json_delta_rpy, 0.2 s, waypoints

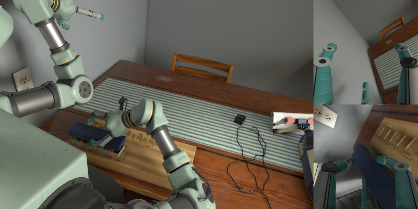R 432 155 118, -15 80 -58, 11 -57 -81, 58, tips 0 -35 147, 34 18 147, -33 18 147. L 586 334 473, 93 20 -31, 18 -98 -10, 142, tips 0 82 147, 71 -41 147, -71 -41 147. Camera -62 -308 675, 76 36 -55, 48 -87 9

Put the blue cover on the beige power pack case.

{"right": {"position": {"x": -0.7, "y": -0.6, "z": -10.5}, "rotation": {"roll": 0.1, "pitch": 0.0, "yaw": 0.0}, "grip": 0.31, "thumb": {"thumb_x": 0.0, "thumb_y": -0.3, "thumb_z": 0.1}, "index": {"index_x": -24.4, "index_y": -3.1, "index_z": -6.0}, "middle": {"middle_x": 24.1, "middle_y": -3.0, "middle_z": -7.0}}, "left": {"position": {"x": 0.0, "y": 0.2, "z": 0.0}, "rotation": {"roll": 0.0, "pitch": -0.1, "yaw": 0.0}}}
